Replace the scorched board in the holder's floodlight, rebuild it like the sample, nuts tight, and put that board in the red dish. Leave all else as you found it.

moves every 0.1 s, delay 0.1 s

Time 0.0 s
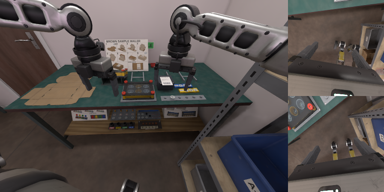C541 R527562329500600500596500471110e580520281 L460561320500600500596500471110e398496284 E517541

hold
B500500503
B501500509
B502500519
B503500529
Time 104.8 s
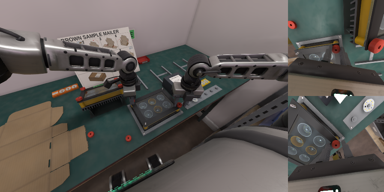C550 R544601315500600500599500484036e612534294 L485601322500600500489500599025e433518280 E477550

R500500500500559500500
R500500500500559500500
R500500500500559500500e500497501
R500500500500559500500
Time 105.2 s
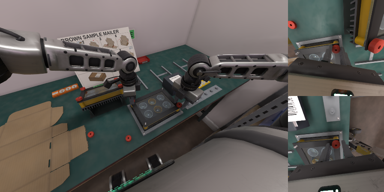C550 R544601315500600500552500414036e612535293 L485601322500600500489500599025e433518280 E477550

R499500501500558500500
R500500500500558500500
R500500500500559500500
R500500500500559500500
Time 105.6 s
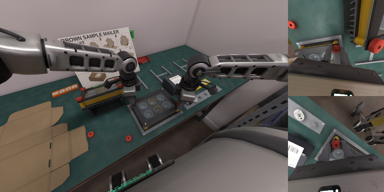C550 R544601316500600500468500405036e612534294 L485601322500600500489500599025e433518280 E477550

R500500500500559500500
R500500500500559500500
R500500500500559500500
R500500500500558500500
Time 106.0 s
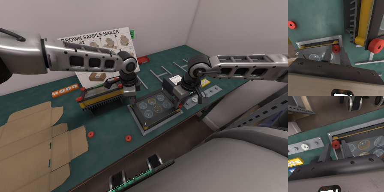C550 R544601315500600500411500454036e612535293 L485601322500600500489500599025e433518280 E477550

R500500500500558500500
R500500500500559499500e500497503
R500500500500559499500
R500500501500559500500
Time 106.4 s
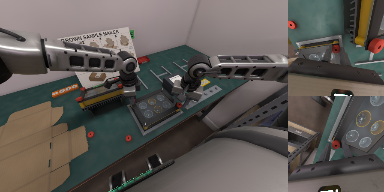C550 R544601315500600500412500548036e612534294 L485601322500600500489500599025e433518280 E477550

R500500500500555500500
R500500500500535500500
R500500500500509500483
R500500500500478500500
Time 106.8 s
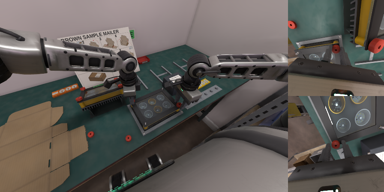C550 R544601316500600500464500593036e612534294 L485601322500600500489500599025e433518280 E477550

R500500500500453500500
R500500500500443500500
R500500500500441500500
R500500500500441500500
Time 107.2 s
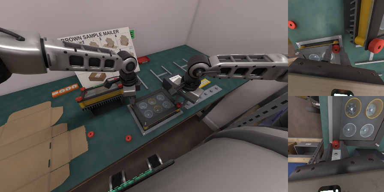C550 R544601316500600500430500571025e612535294 L485601322500600500489500599025e433518280 E477550

R500500500500441500500
R500500500500441500500
R500500500500441500500
R500500500500442500500e500497501
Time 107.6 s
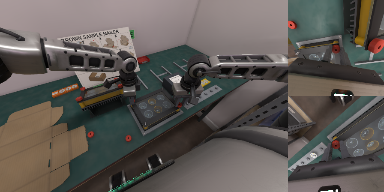C550 R544601316500600500402500481025e612535293 L485601322500600500489500599025e433518280 E477550

R500500500500442500500
R500500500500441501500
R500500500499441501500
R500499500500441500500
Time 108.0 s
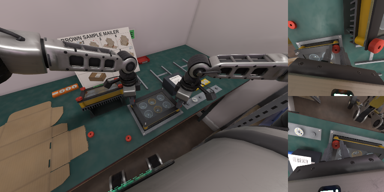C550 R544601316500600500442500419025e612534293 L485601322500600500489500599025e433518280 E477550

R500499500500441500500
R500500500500441500500
R500500500500442500500
R500500500500442500500
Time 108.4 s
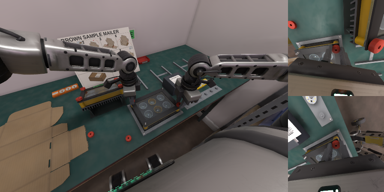C550 R544601316500600500525500403025e612534293 L485601322500600500489500599025e433518280 E477550

R500500499500441500500e499497502
R500500500500441500500
R499500500500441500500
R500500500500441500500
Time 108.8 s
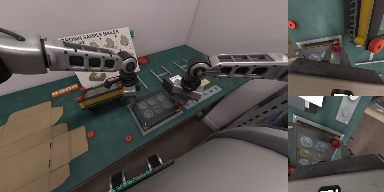C550 R544601316500600500594500467025e612534294 L485601322500600500489500599025e433518280 E477550

R500500500500441500500
R500500500500441500500
R500500500500445500500
R500499500500466500500
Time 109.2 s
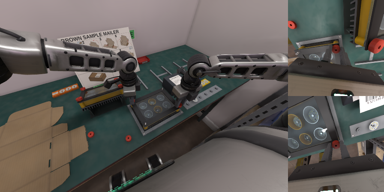C550 R544601316500600500586500551025e612534294 L485601322500600500489500599025e433518280 E477550

R500498500500488500500
R500498500
hold
hold
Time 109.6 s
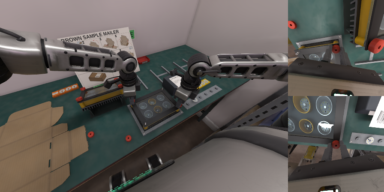C550 R544600316500600500566500575025e612534294 L485601322500600500489500599025e433518280 E477550

R500501500
R500502500500504500511
R500502500500524500500
R500501500500546500500
R500500500500556500500
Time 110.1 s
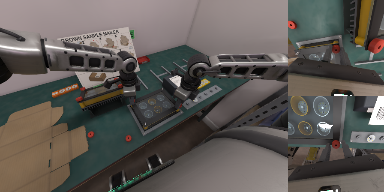C550 R544601316500600500577500564036e612534294 L485601322500600500489500599025e433518280 E477550

R500500500500558500500e501497501
R500500500500559500500
R500499500500559500500
R500500499499559500500
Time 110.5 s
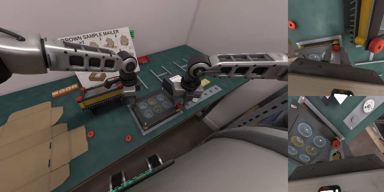C550 R544600316500600500599500485036e612534294 L485601322500600500489500599025e433518280 E477550

R500500500500559500500
R500500500500559500500
R500500500500559500500
R500500500500559500500
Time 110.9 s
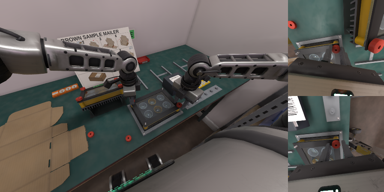C550 R544600315500600500552500414036e612534293 L485601322500600500489500599025e433518280 E477550

R500500500500558500500
R500500500500558500500
R500500500500559500500
R500500500500559500500e499497502
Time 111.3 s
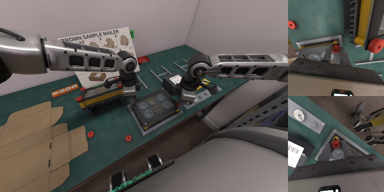C550 R544600315499600500478500402036e612534293 L485601322500600500489500599025e433518280 E477550

R500500500500559500500
R500500501500559500500
R500501500500559500500
R500500500500558500500
